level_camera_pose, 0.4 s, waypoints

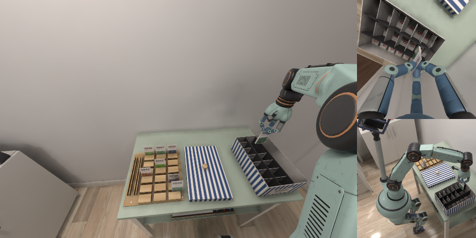R 435 418 415, -1 100 -3, -11 2 99, 0, tips 0 -9 146, 6 4 147, -6 4 146. Base. Camera 622, 0 64 77, 100 0 0
R609604354499600497489502599000t500500500i500500500m500500500 B500500500

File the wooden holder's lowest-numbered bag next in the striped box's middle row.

R611608354500600498489502599000t500508495i490493493m510494493
